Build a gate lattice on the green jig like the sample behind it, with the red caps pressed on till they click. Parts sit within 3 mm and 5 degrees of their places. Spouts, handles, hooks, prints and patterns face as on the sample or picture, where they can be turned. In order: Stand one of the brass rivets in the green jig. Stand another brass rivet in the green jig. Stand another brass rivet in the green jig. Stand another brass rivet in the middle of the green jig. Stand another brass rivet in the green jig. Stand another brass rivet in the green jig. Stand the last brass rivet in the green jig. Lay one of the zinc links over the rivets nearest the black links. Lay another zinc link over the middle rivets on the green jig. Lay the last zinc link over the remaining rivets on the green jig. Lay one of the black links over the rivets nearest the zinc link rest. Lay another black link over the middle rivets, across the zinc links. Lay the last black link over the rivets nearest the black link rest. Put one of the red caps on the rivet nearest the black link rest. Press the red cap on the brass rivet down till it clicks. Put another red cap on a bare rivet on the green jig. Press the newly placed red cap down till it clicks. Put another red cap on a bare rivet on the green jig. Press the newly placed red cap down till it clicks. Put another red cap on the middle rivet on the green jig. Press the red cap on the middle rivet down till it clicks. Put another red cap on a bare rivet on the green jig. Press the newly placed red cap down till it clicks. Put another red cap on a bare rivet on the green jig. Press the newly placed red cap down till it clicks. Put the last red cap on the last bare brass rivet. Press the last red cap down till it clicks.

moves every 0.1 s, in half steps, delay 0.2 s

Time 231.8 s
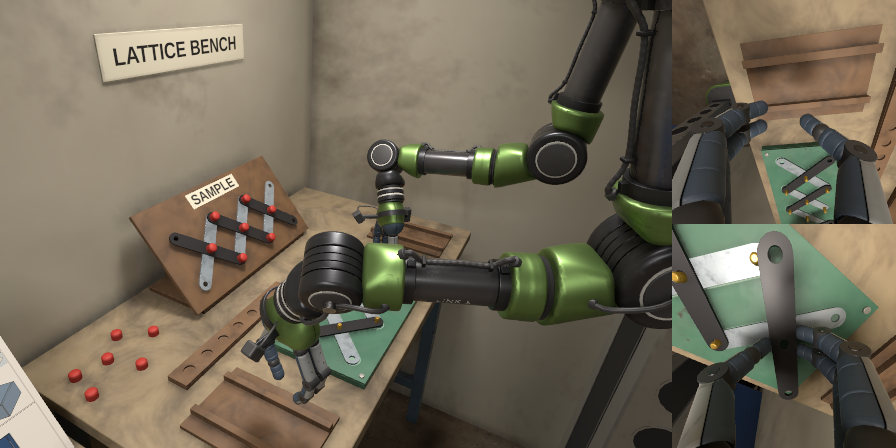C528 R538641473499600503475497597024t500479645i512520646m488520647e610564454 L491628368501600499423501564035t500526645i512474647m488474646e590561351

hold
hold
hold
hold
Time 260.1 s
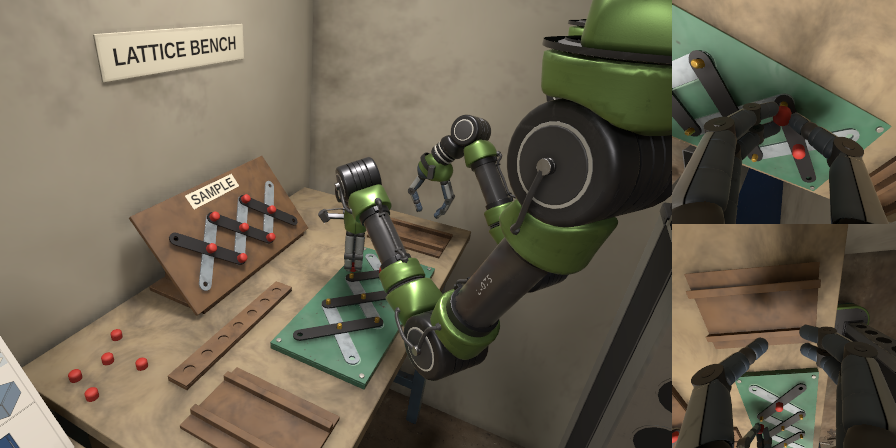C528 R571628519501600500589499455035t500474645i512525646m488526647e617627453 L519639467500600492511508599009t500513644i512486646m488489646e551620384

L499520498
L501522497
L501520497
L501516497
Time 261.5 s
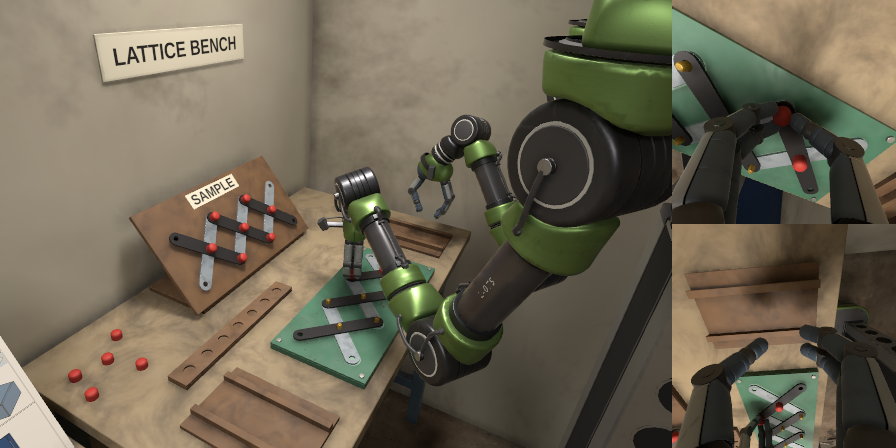C528 R571628519501600500589499455035t500474645i512525646m488526647e617627453 L518644467499600492511508599012t500515645i512484647m488488646e552621382

hold
Lt500501500i500499500m500496500
L501494497503500501500t500502500i500499501m500496501
L501486497507500501500
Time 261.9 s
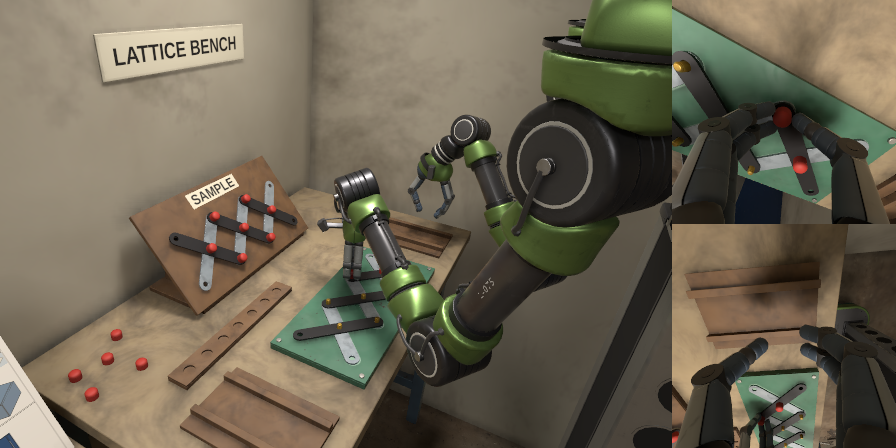C528 R571628519501600500589499455035t500474645i512525646m488526647e617627453 L518644467500600492511508599018t500518645i512482646m488485645e552621382

L499478498509500500500t500497501i500504501m500503501
L499476498i500505500
L499480498i500505500
Lt500495500i500506500m500505500
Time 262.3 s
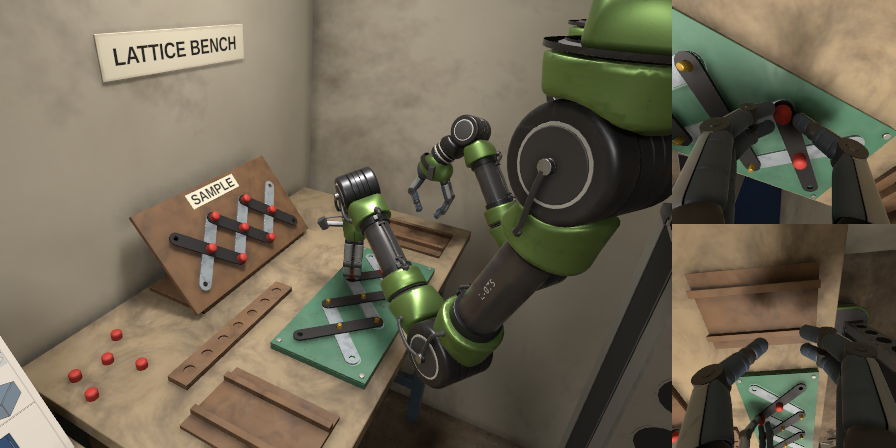C528 R571628519501600500589499455035t500474645i512525646m488526647e617627453 L518642467500600496511504599016t500517646i512484647m488485647e552621381

L502494499t500495500i500505500m500505500
L502500499t500491497i500506498m500506498
L502504499t500498500i500502500m500502500
L501508497
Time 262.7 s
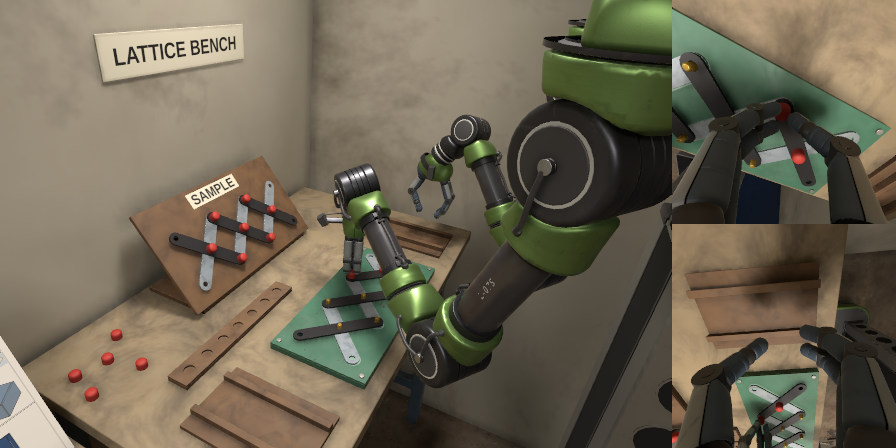C528 R571628519501600500589499455035t500474645i512525646m488526647e617627453 L518641467500600496511504599004t500510645i512490646m488490646e552621382

L501512497
L501520497
L501526497
L501532497t500502501
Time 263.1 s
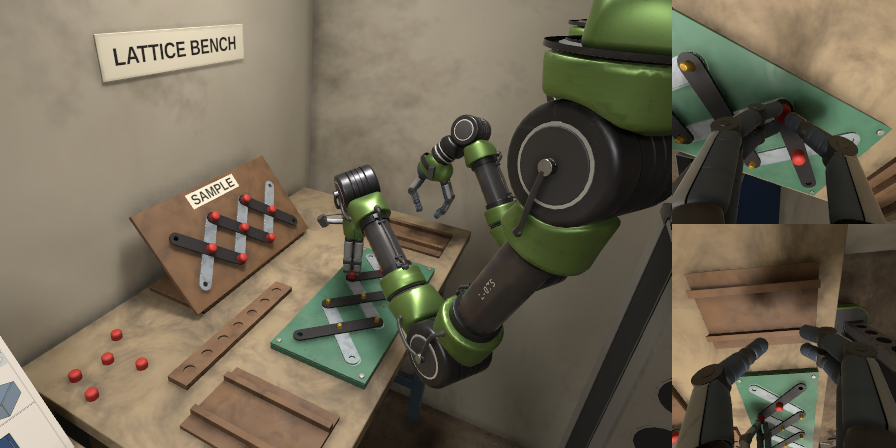C528 R571628519501600500589499455035t500474645i512525646m488526647e617627453 L518642467500600497511503599003t500509645i512490647m488490647e552621381

L502536495i500502499
L502538495m500502499
L502538495t500504502m500503499
Lt500499500i500506498m500505498
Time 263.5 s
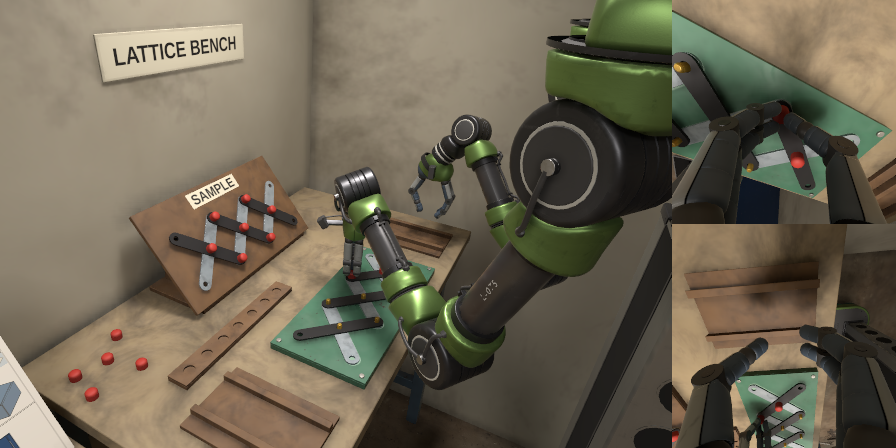C528 R571627519501600500589499455035t500474645i512525646m488526647e617626453 L518642468499600498511502599003t500508644i512488647m488488647e552621381

Lt500498500
hold
Li500506499
hold
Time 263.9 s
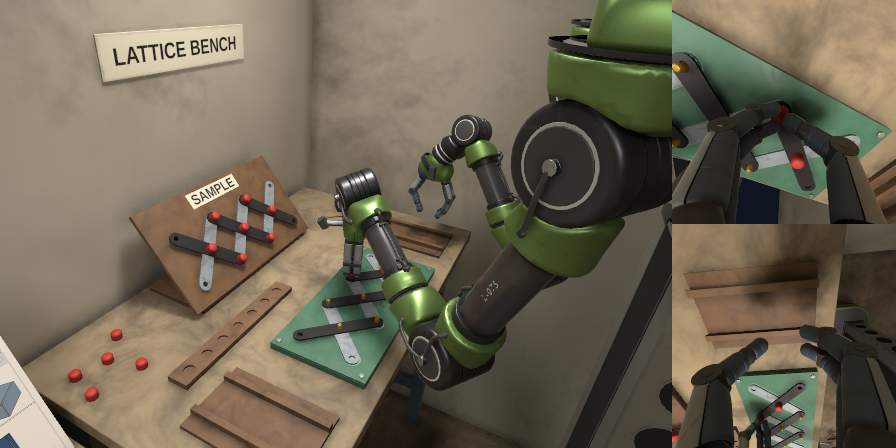C528 R571627519500600500589500455035t500474645i512525646m488526647e617627453 L518643468499600498511503599003t500507643i512488646m488487646e552621381

hold
L501528493
L501520493
L494504489
L484488483497498499500i500504499m500504499
L463478468497494499500t500499500i500501500m500501500
L437472454498488501500t500500499i500498500m500498500
L410478436498484501500t500500498i500495500m500496500
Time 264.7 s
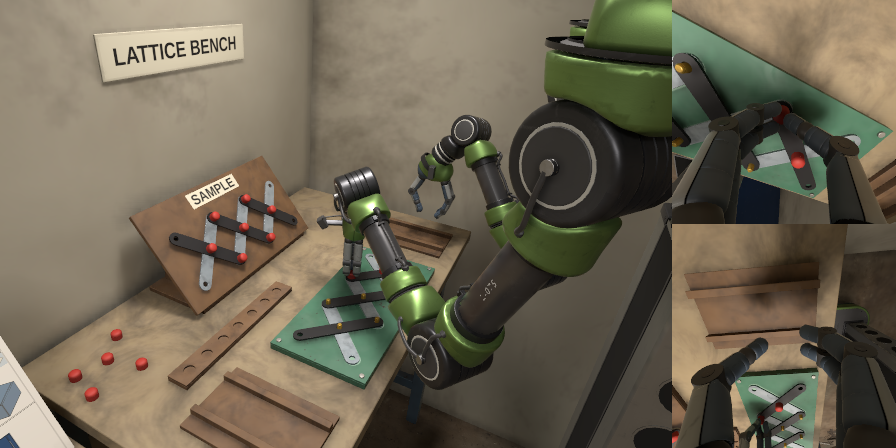C528 R571628520501600500589499455035t500474645i512525646m488526647e617627453 L517642467500600497511503599003t500509644i512490646m488489646e552621381

L395484424500480500500t500507500i500491500m500492500
L383492419499478498500t500510502i500492500
L379496416497478499500t500509502
L378498417497478499500t500506501
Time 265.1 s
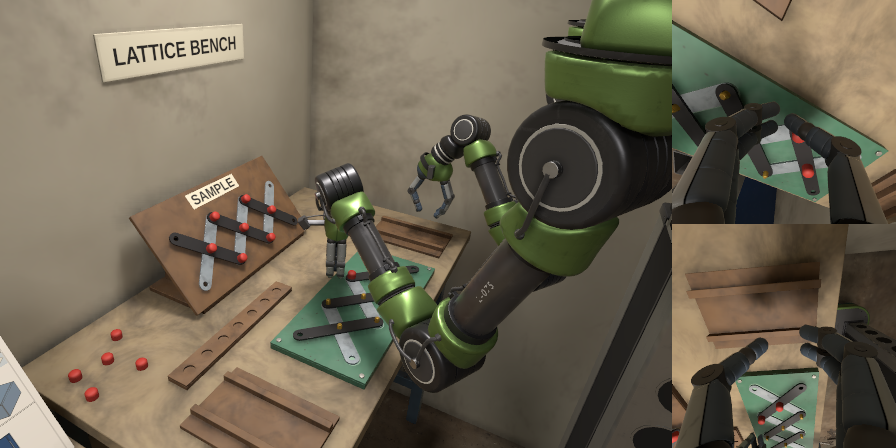C528 R570627519501600500589499455035t500474645i512525646m488526647e617627453 L504639458500600496502504600012t500512643i512484646m488484646e547621379

L377500415498478501500t500504501m500499500
L377500416498478501500
L377500416498478501500
L377498416498478501500
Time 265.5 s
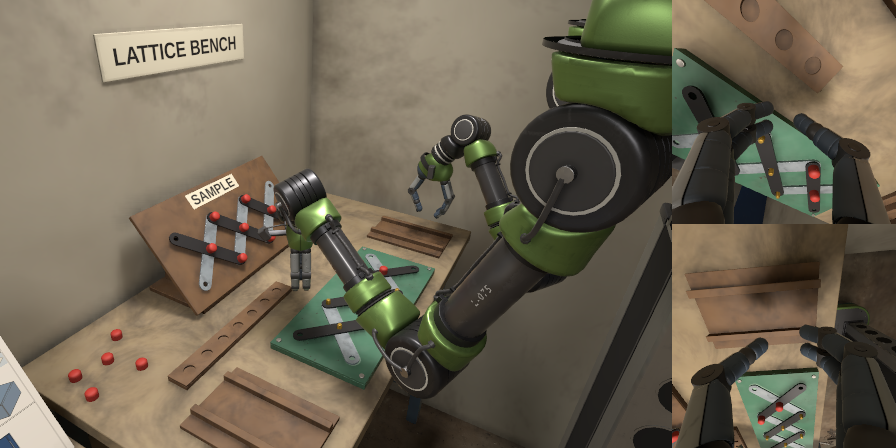C528 R570628519501600500589499455035t500474645i512525646m488526647e617627453 L485639445502600495490505599023t500520645i512480646m488481646e541620376

L377500416498478501500
L375498416498478501500
L375500416497478499500
L375498421497478499500
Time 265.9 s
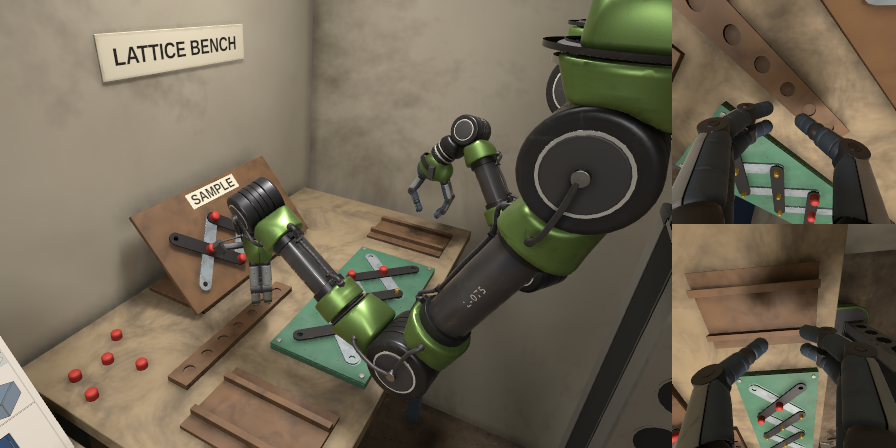C528 R570627519501600500589499455035t500474645i512525646m488526647e617627453 L465639432502600495478506597024t500521645i512480646m488480646e532618375

L375498425498478501500
L371498439498476501500
L367498452498476501500
L361498471498478501500
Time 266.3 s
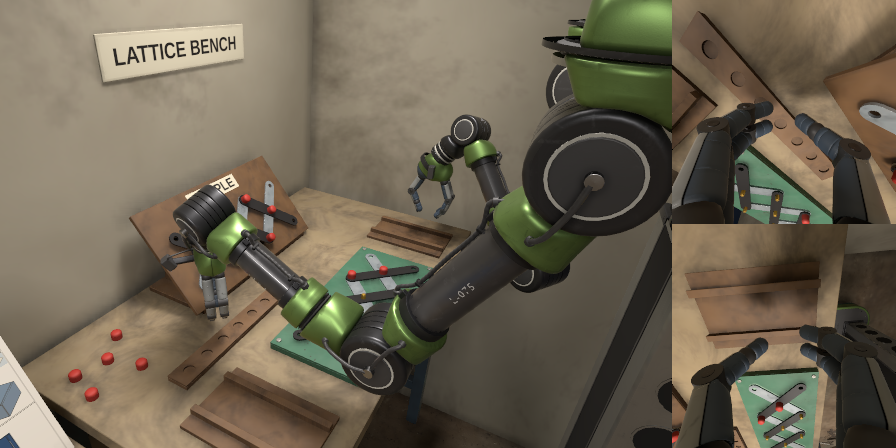C528 R570627519501600500589499455035t500474645i512525646m488526647e617627453 L446639420504600494467507594024t500521645i512480646m488480646e521612373

L358498487498478501500
L357500498498478501500
L361502503498478501500
L382508503498482501500
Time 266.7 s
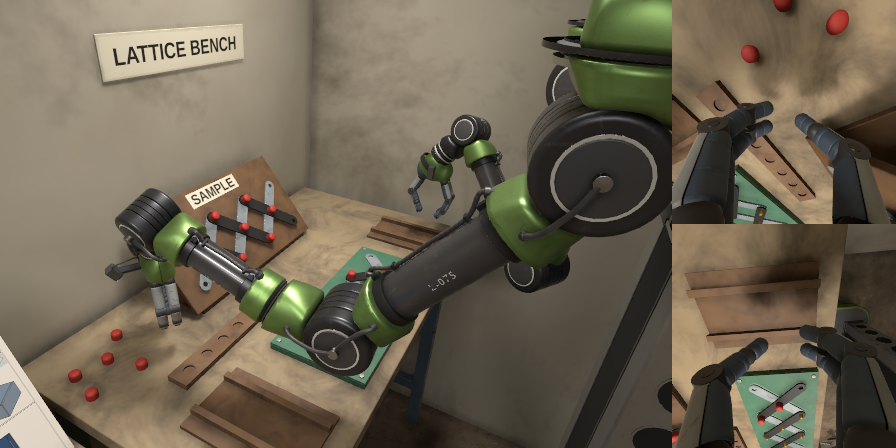C528 R570627519501600500589499455035t500474645i512525646m488526647e617627453 L424639416505600493456508589024t500521645i512480646m488480646e505601375

L407514504499486503500
L440516502499490503500
L467516502
hold
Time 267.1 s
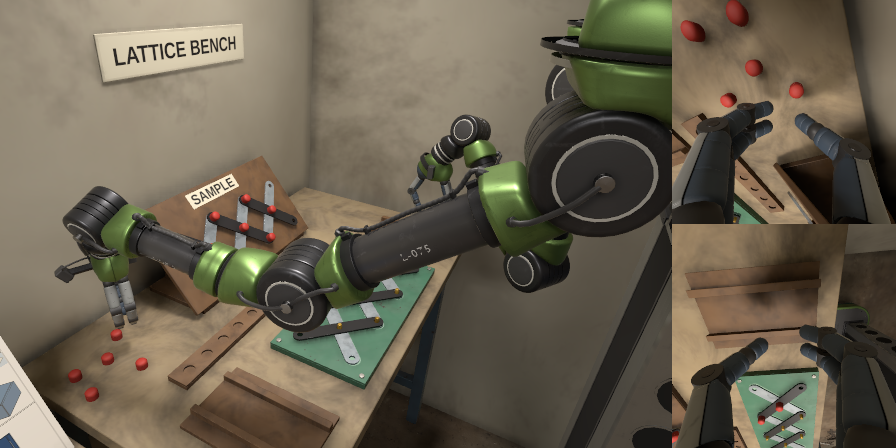C528 R570628519501600500589499455035t500474645i512525646m488526647e617627453 L405640416507600493448510585024t500521645i512480646m488480646e493585378

hold
hold
hold
hold
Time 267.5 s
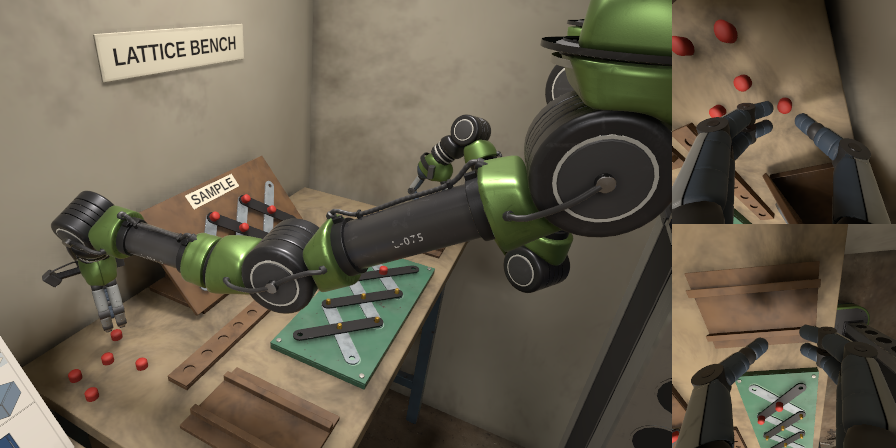C528 R570627519501600500589499455035t500474645i512525646m488526647e617627453 L402642416506600493446509584024t500521645i512480646m488480646e491583378

hold
hold
L505498502
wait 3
L502498499
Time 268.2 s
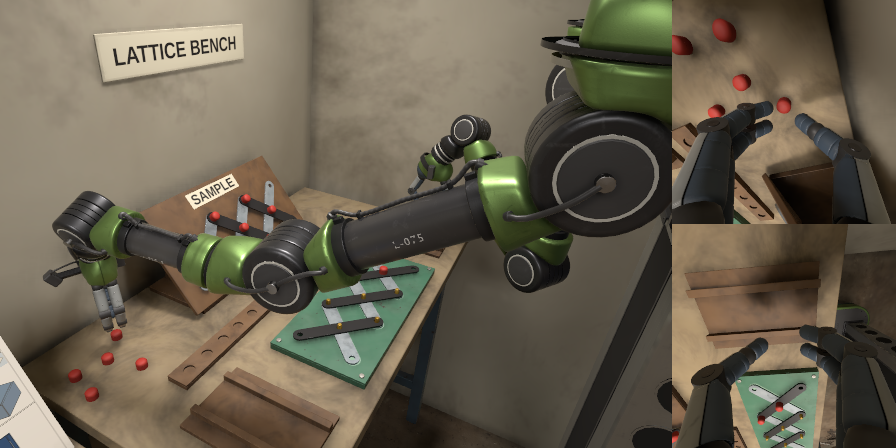C528 R570627519501600500589499455035t500474645i512525646m488526647e617627453 L403642417506600493446509584024t500521645i512480646m488480646e491583378

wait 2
L502502499
L504508498
L504518498501500502500
L504526498
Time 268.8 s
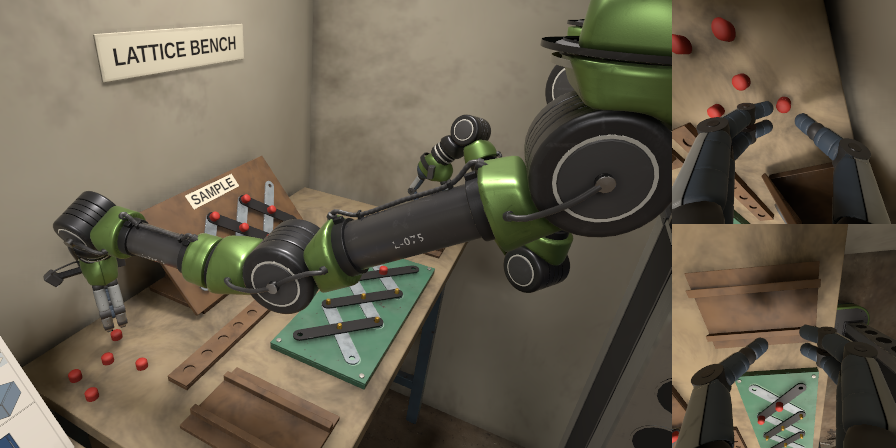C528 R570627519501600500589499455035t500474645i512525646m488526647e617627453 L403643417506600493446509584024t500521645i512480646m488480646e491583378

L503530496
L503532496501500502500
L503528496
L504522498t500496500i500504500m500503500
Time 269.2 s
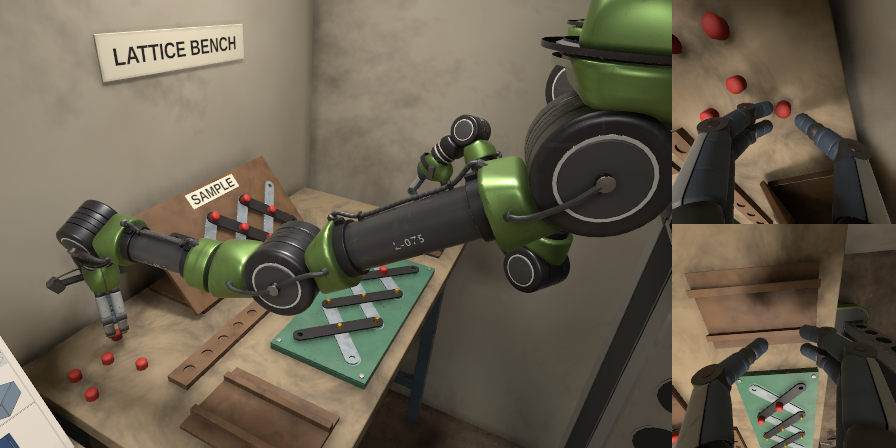C528 R570627519501600500589499455035t500474645i512525646m488526647e617627453 L403647416505600493446508584024t500521645i512480646m488480646e492584378

L504514498501500502500i500505500m500504500
Lt500495500m500504500
Lt500496500i500505500m500504500
Lt500496500i500505500m500504500
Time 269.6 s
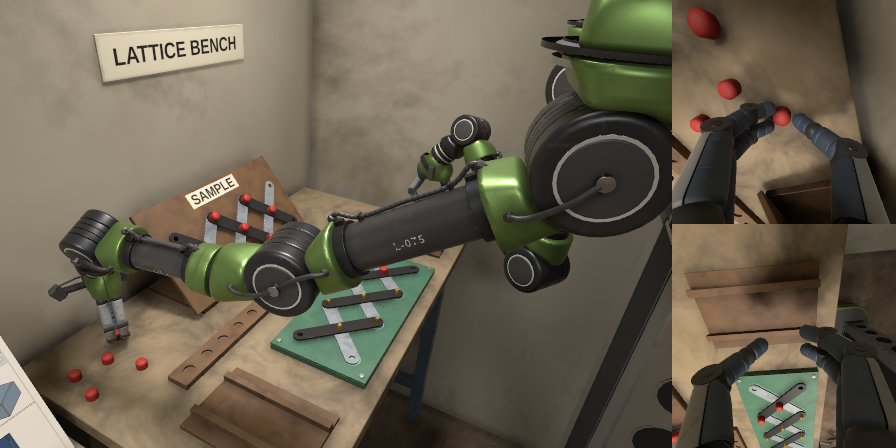C528 R570627519501600500589499455035t500474645i512525646m488526647e617627453 L403650416504600494446508584017t500517645i512484646m488484646e492584378

Lt500501500i500501500m500504500
Lt500501500i500499500m500504500
L504494498t500497499i500503499m500501499
L505484497t500490497i500509497m500505498
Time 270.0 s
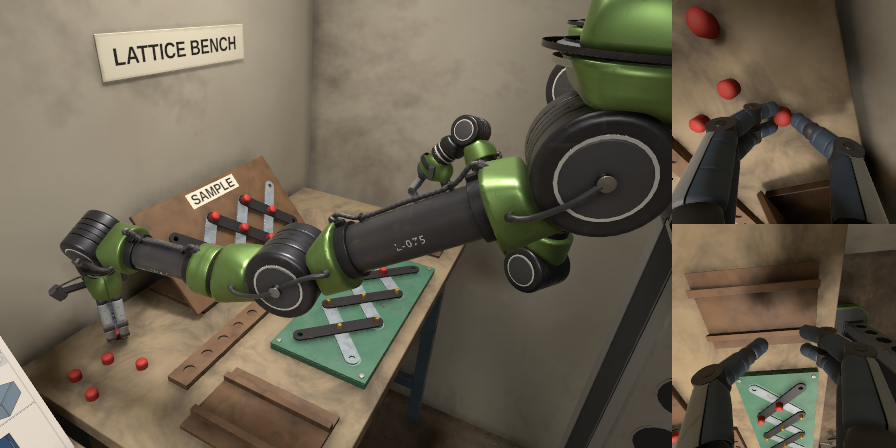C528 R571628519501600500589499455035t500474645i512525646m488526647e617627453 L403650416504600494446507584013t500516645i512485647m488487647e492584378

L508464498t500485494i500513495m500509496
L517446498500502500500
L537438497500506500500m500510496
L564442493500512500500
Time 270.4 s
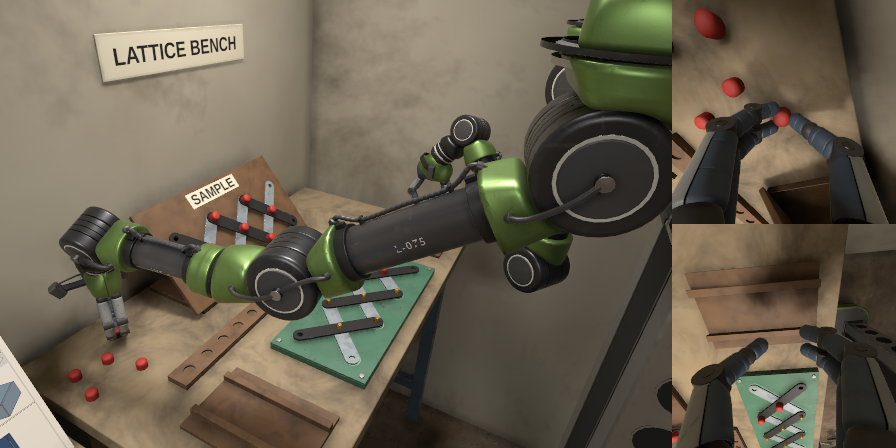C528 R570628519501600500589499455035t500474645i512525646m488526647e617627453 L403646416504600494446508584010t500513644i512486647m488487646e493586377

L599456491500516500500t500487495i500513495m500511496
L625470489500520500500t500486494
L643482488499524498500
L653488490499526498500
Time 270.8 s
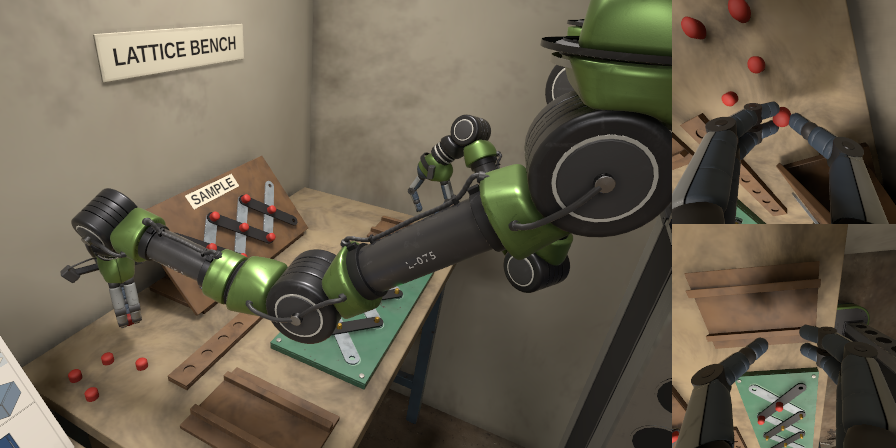C528 R570628519501600500589499455035t500474645i512525646m488526647e617627453 L415639415503600494452507588009t500513644i512487647m488488646e503598375

L655492502499526498500
L656494513499526498500
L653496528499526498500
L650498541499526498500
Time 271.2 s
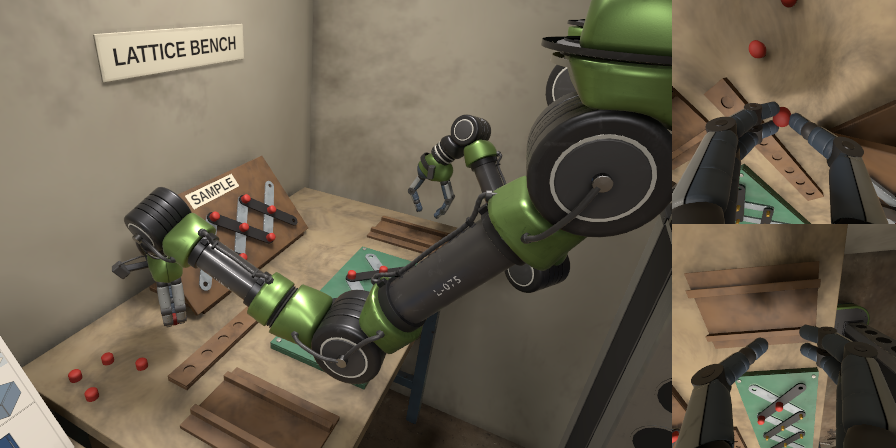C528 R571627519501600500589499455035t500474645i512525646m488526647e617627453 L438637415502600493464507593009t500513644i512487647m488488646e519611372

L649498548499526498500
L648500554501526497500
L648498554501526497500
L648500554501526497500
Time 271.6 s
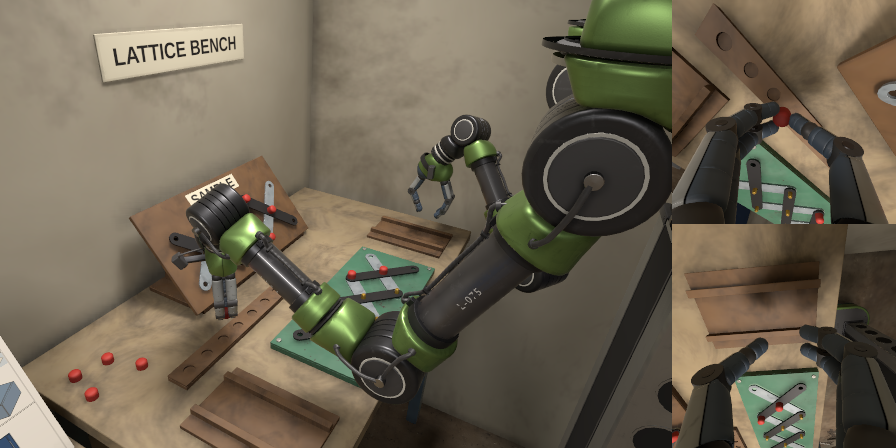C528 R570628519501600500589499455035t500474645i512525646m488526647e617627453 L461637422501600492478508597009t500513644i512487647m488488646e533618372

L648498554499526498500
L648500554499526498500
L646498555500526500500
L646500555502526499500
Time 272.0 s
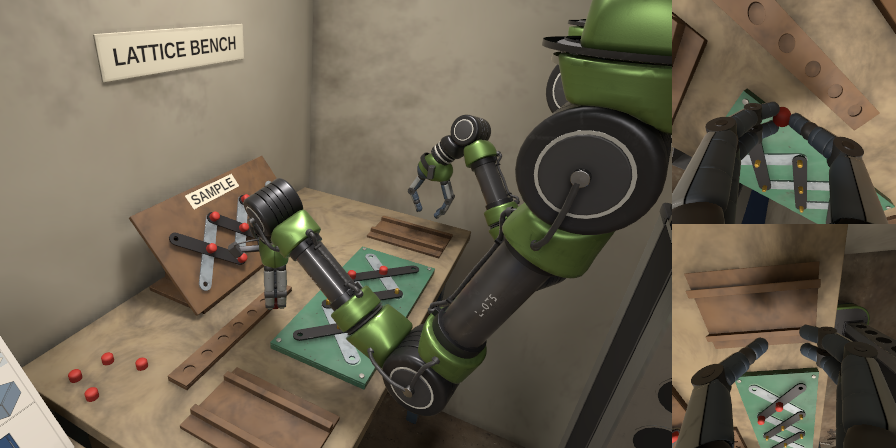C528 R571628519501600500589499455035t500474645i512525646m488526647e617627453 L484637431500600492492508599009t500513644i512487647m488488646e544622371

L645500553502526499500
L645500553501526497500
L645498553501526497500
L647500552499526498500
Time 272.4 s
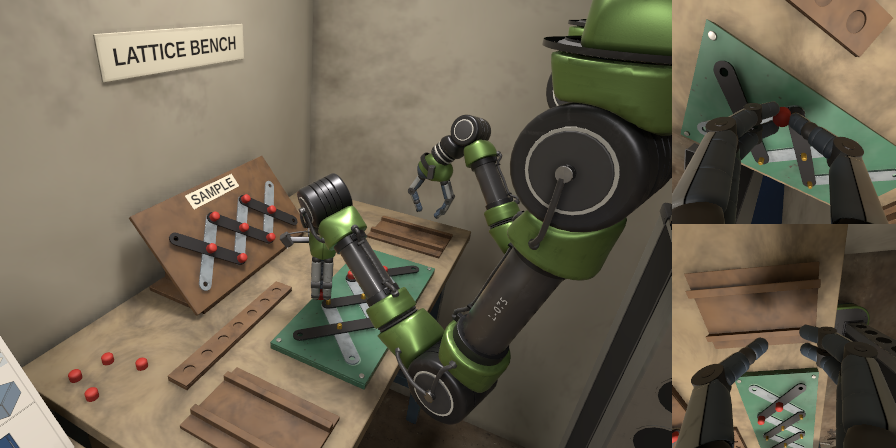C528 R571628519501600500589499455035t500474645i512525646m488526647e617627453 L506637440499600492506508600009t500513644i512487647m488488646e553624369

L645498553500524500500
L641500550500524500500
L625504545502522499500
L605506537501518497500
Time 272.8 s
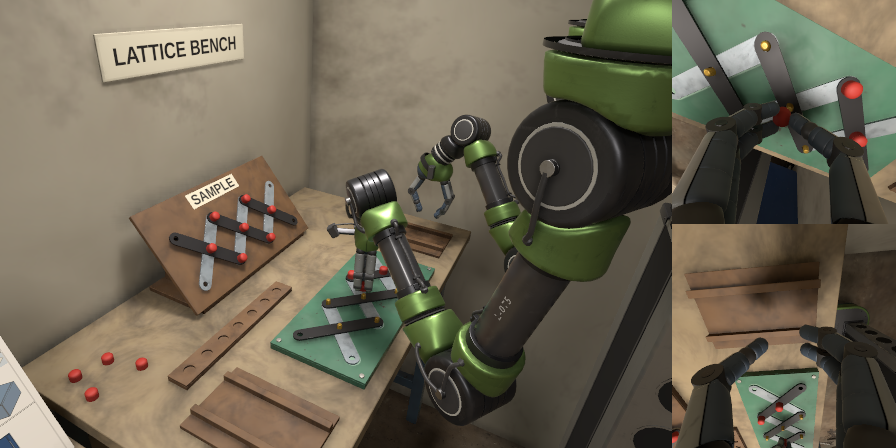C528 R571628519501600500589499455035t500474645i512525646m488526647e617627453 L529637448498600492519508598009t500513644i512487647m488488646e559625369

L575508526501512497500
L546508514501508497500
L523506506t500487495i500514494m500512495
hold
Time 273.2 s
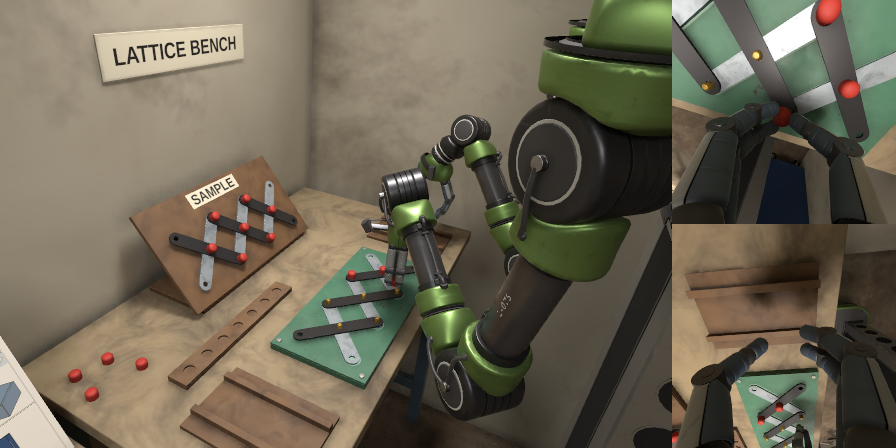C528 R571628519501600500589499455035t500474645i512525646m488526647e617627453 L543638454498600492527508596009t500513644i512487647m488488646e561625370

hold
hold
hold
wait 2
L498498496
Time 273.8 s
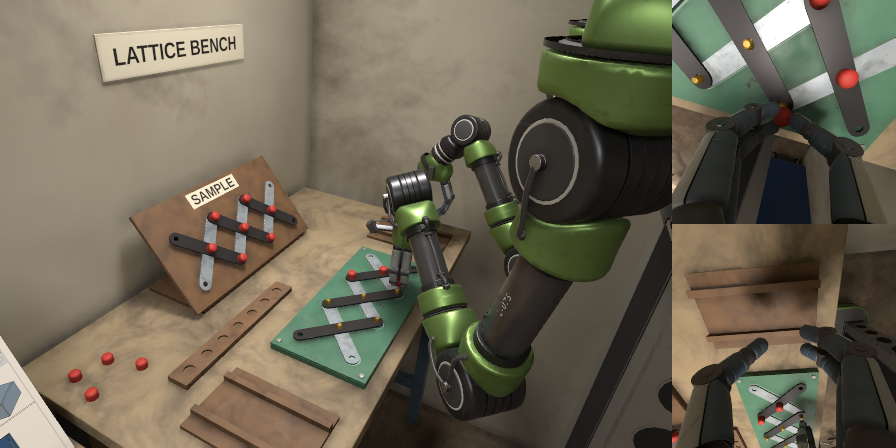C528 R571628519501600500589499455035t500474645i512525646m488526647e617627453 L544639454498600492528508596009t500514645i512487646m488488646e562625370

hold
hold
L501500497
L501500497
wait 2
L501502497
L501506497
L501512497
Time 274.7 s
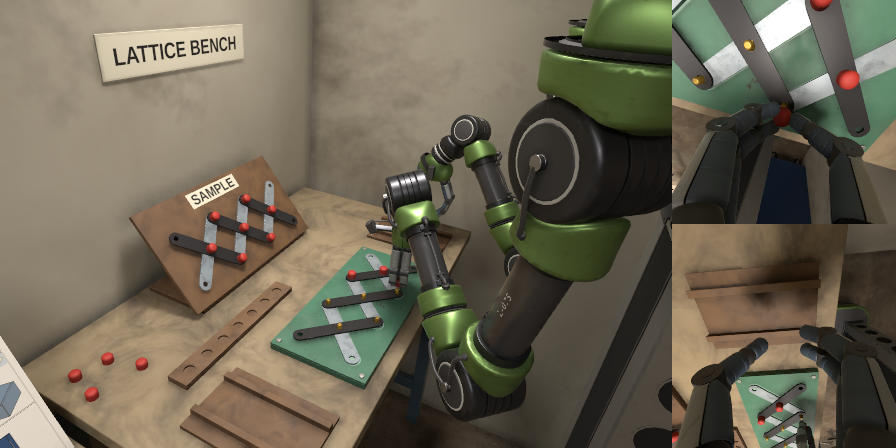C528 R571628519501600500589499455035t500474645i512525646m488526647e617627453 L544639454498600493528508596009t500514645i512487646m488488646e562625370

L499516498
L499520498
L501522497
L502520499
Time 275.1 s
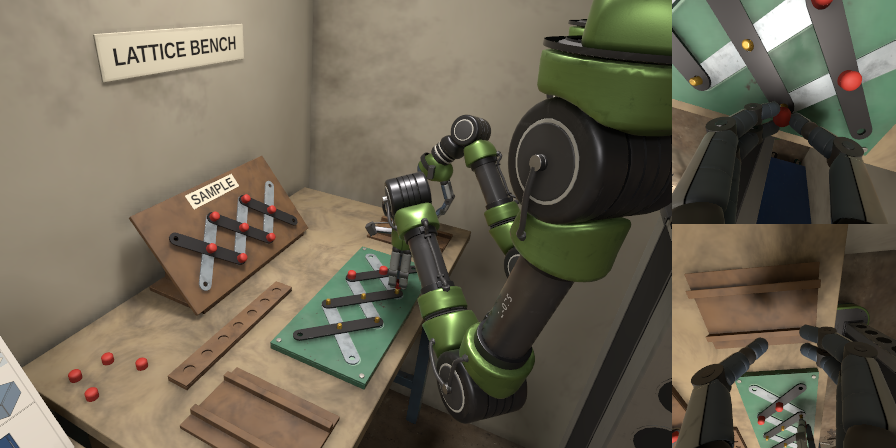C528 R571628519501600500589499455035t500474645i512525646m488526647e617627453 L543641454498600492528508596009t500514645i512487646m488488646e562625368

L502518499
hold
hold
hold
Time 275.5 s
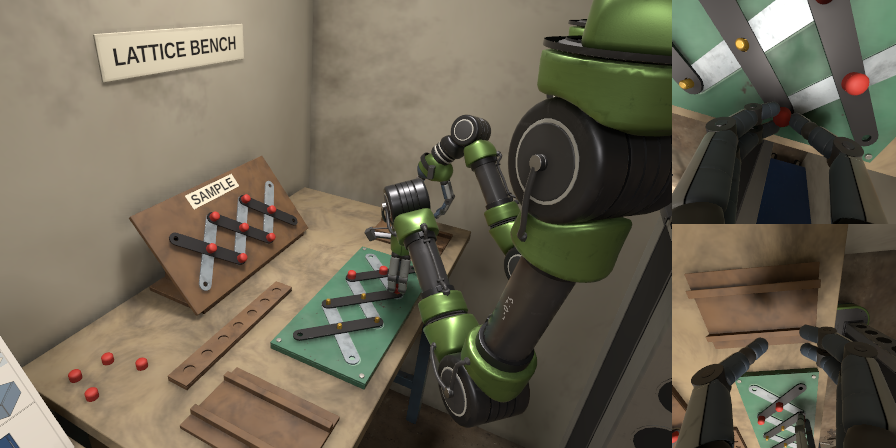C528 R571628519501600500589499455035t500474645i512525646m488526647e617627453 L543644454498600492528508596009t500514645i512487646m488488646e562625367

hold
L501498497
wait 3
Lt500492497i500508497m500507497
Lt500499500i500501500m500501500
Lt500501500i500499500m500499500
Lt500502500i500498500m500498500
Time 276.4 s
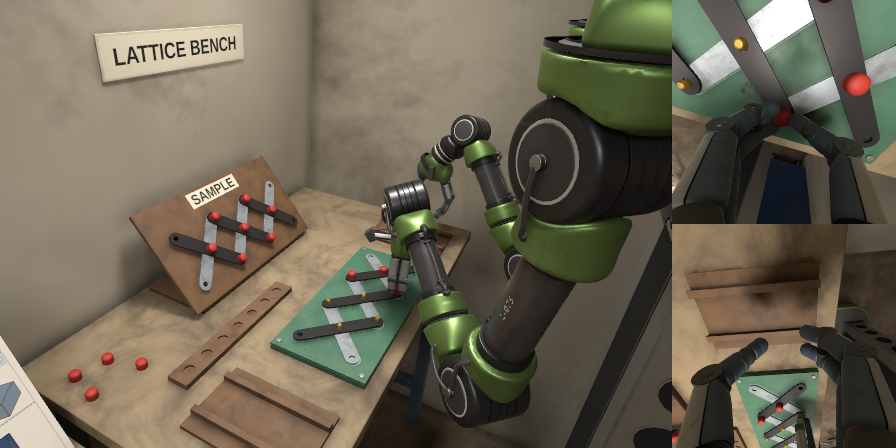C528 R571628519501600500589499455035t500474645i512525646m488526647e617627453 L543644454498600493528508596011t500515645i512486646m488487646e562625367

Lt500503500i500497500m500497500
hold
Li500498500m500498500
Lm500498500
L502496499502500499500t500501500i500499500m500498500
L502490499506500499500i500499500m500498500
L502482499509500500500t500495500i500505500m500504500
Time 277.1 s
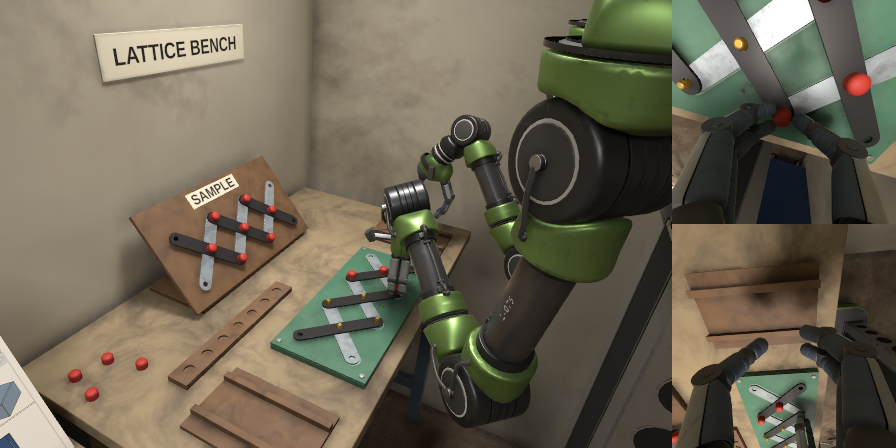C528 R571628519501600500589499455035t500474645i512525646m488526647e617627453 L543644454498600492528508596018t500518645i512483647m488484646e562625367

L502480499t500495500i500505500
L501480497i500505500
Lt500495500i500505500m500504500
Lt500499500i500501500m500501500
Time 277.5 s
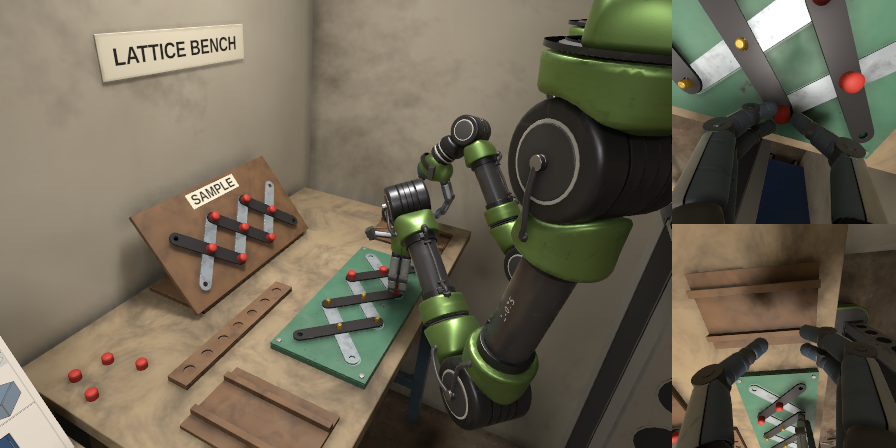C528 R571628519501600500589499455035t500474645i512525646m488526647e617627453 L544642454498600496528504596012t500515645i512486647m488486646e562626367

L500500500t500489495i500508496m500508497
L502504499t500498499i500502499m500501500
L502508499t500488495i500510497m500509497
L501512497t500481490i500516493m500515493
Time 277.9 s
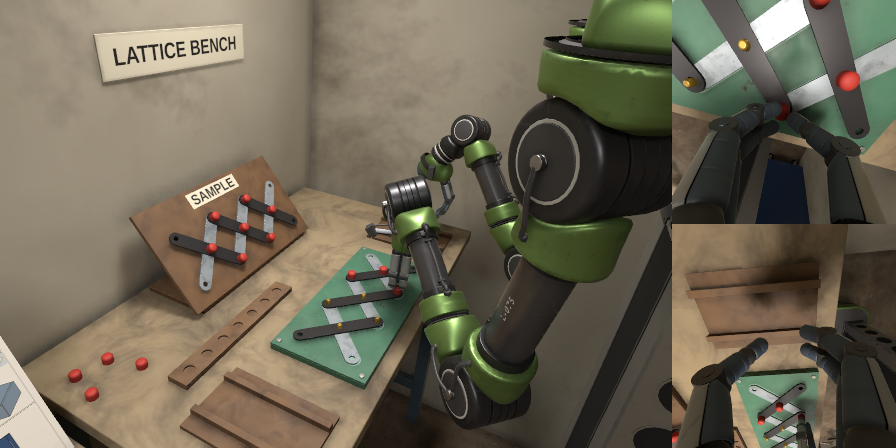C528 R571628519501600500589499455035t500474645i512525646m488526647e617627453 L544641454499600496528504596000t500508643i512492645m488491645e562626367

L501518497t500476485i500520490m500520490
L501526497t500483490i500515493m500514493
L500532496t500491495i500509496m500508496
L501536493t500498500i500504499m500503499
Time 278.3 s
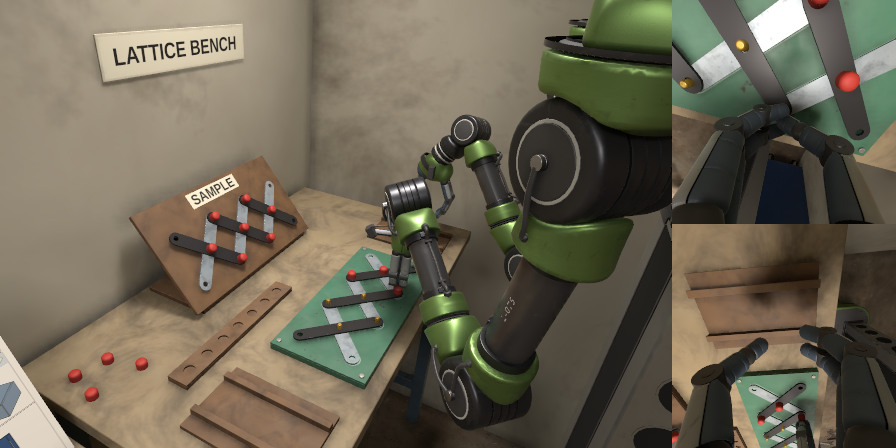C528 R571628519501600500589499455035t500474645i512525646m488526647e617627453 L544642455498600497528503596000t500499639i512498643m488497643e562626366

L501538493t500503503i500500501m500499501
L500540491t500502503i500501501m500500501
Lt500498501i500504500m500503500
Lt500496499i500506498m500505498
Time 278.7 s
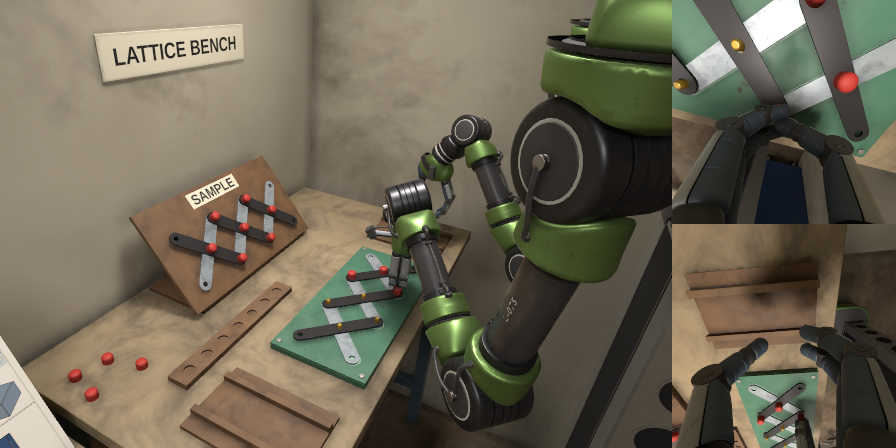C528 R571627519500600500589500455035t500474645i512525646m488526647e617626453 L544642455498600498528502596000t500499638i512498643m488497642e563625366

Lt500495499m500506498
L500540491i500507498
Lt500492497i500509497m500508497
Lt500491496i500510496m500510496
L500536491
L500530491t500490496i500511496
L496518488t500489495i500512495m500511495
L488502486
L474488480497496499500t500490496i500510496m500510496
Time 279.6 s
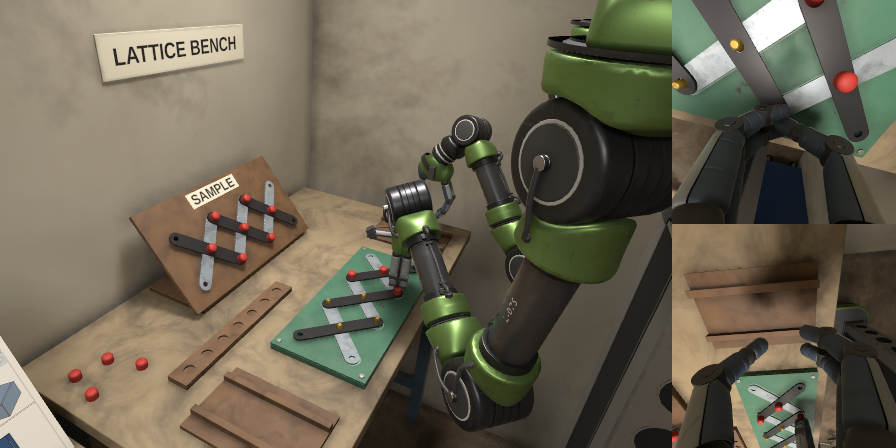C528 R571628519500600500589499455035t500474645i512525646m488526647e617627453 L544642455498600498528503596000t500498638i512498642m488497642e562626366

L448478469499494498500t500500501i500501499m500501500
L421474458499490498500t500514505i500488503m500488504
L396478448499488498500t500521506i500482503m500483504
L379486441498486501500
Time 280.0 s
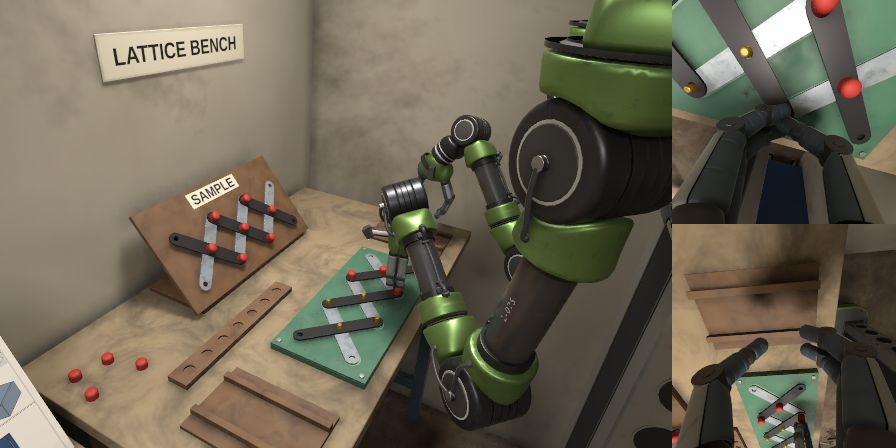C528 R571628520501600500589499455035t500474645i512525646m488526647e617627453 L539641452499600497526504596000t500500640i512497644m488496643e561626366

L370494437498484501500
L366498437498484501500m500496500
L365500435498484501500t500502500
L362500435498484501500
